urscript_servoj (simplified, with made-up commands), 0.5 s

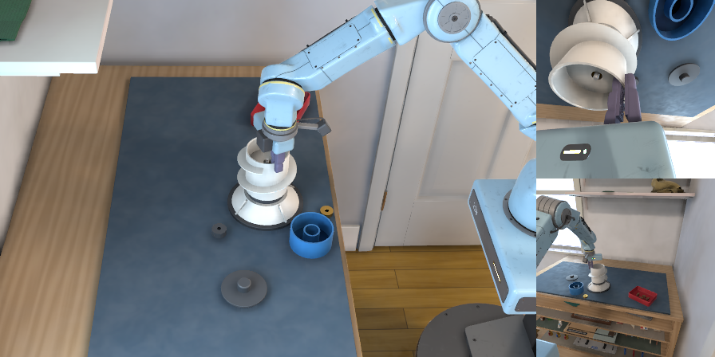R joints 15 42 19 85 -33 65 -33, 637 -31 166, 0 0 -100, -41 91 0, 3. Torso joints 529. Base. Camera 732 1052 1158, -5 -72 -69, -100 4 4
servoj([0.2611, 0.7264, 0.3370, 1.4899, -0.5758, 1.1375, -0.5830])
rq_move(245)
set_torso([0.529])
set_base([0.000, 0.000, 0.0000])

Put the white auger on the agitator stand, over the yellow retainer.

servoj([0.2574, 0.7452, 0.3307, 1.5060, -0.5723, 1.0942, -0.5609])
rq_move(255)
